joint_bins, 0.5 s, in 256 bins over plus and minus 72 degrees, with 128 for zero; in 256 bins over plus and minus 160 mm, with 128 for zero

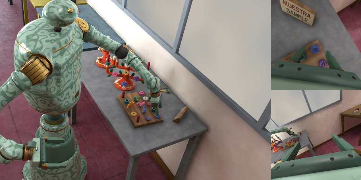R joints -43 32 59 115 -76 73 -82, 289 -475 1143, 84 50 -21, 48 -87 -12, 110. L joints 61 29 -77 58 73 -64 -129, 611 256 892, 36 -1 -93, -2 -100 0, 70. Torso joints 447. Base. Camera 643 -1185 2112, -11 79 -61, 96 25 15

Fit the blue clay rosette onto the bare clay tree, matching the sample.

128 128 128 128 128 128 128 255 126 125 128 122 126 133 124 134 128 128 128 128
